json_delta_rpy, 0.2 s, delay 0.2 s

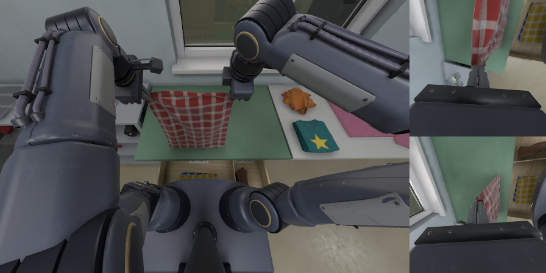R 371 -90 1173, 39 0 -92, -92 0 -39, 2. L 372 192 1161, 39 -1 -92, -92 0 -39, 2. Base. Head 0 60. Camera 37 0 1481, 50 0 -87, 0 -100 0

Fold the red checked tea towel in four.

{"right": {"position": {"x": 14.5, "y": -0.1, "z": -5.0}, "rotation": {"roll": 0.0, "pitch": 0.6, "yaw": 0.0}}, "left": {"position": {"x": 13.9, "y": 0.5, "z": -5.1}, "rotation": {"roll": 0.2, "pitch": 0.5, "yaw": -0.1}}}
